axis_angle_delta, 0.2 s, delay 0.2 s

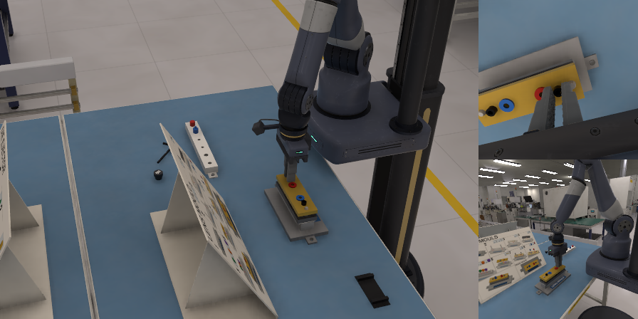R 297 222 886, 1 0 -100, -4 -100 0, 12. Base. Camera 830 1493 1910, -24 -78 -58, -96 29 1

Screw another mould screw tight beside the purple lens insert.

position: 0.0 -0.1 -0.1; rotation: 0.00 0.00 -1.00 48.7; gripper: 0.0
base: 0.0 0.0 0.0
